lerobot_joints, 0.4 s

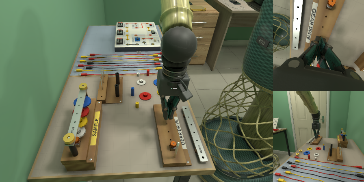R joints 118 3 58 99 -62 -59 -3, 642 193 67, 0 1 -100, 99 -13 0, 2. Torso joints 550. Camera 817 577 499, -14 -75 -65, -98 18 1
{"j1.pos": 118.3, "j2.pos": 3.0, "j3.pos": 58.3, "j4.pos": 98.9, "j5.pos": -62.2, "j6.pos": -59.1, "j7.pos": -2.5, "grip.pos": 2, "t1.pos": 550.4}

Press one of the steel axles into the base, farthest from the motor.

{"j1.pos": 117.4, "j2.pos": 2.7, "j3.pos": 57.8, "j4.pos": 98.8, "j5.pos": -63.1, "j6.pos": -58.4, "j7.pos": -2.1, "grip.pos": 0, "t1.pos": 551.1}
